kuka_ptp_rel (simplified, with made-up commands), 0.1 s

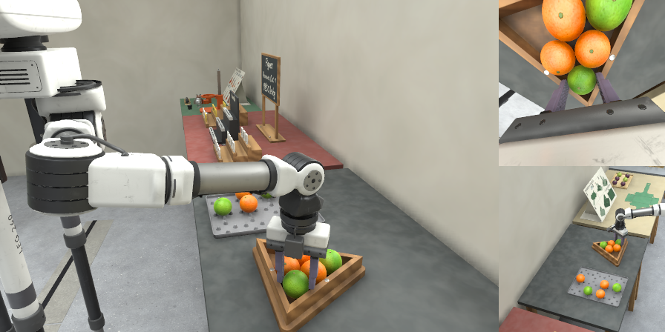R joints 80 96 -99 101 -86 81 -43, 680 -259 863, 0 -1 -100, 89 -45 0, 52. Torso joints 633. Base. Camera 516 -804 1325, 13 92 -37, 99 -14 -2

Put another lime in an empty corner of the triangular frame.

GRIP(69.0)
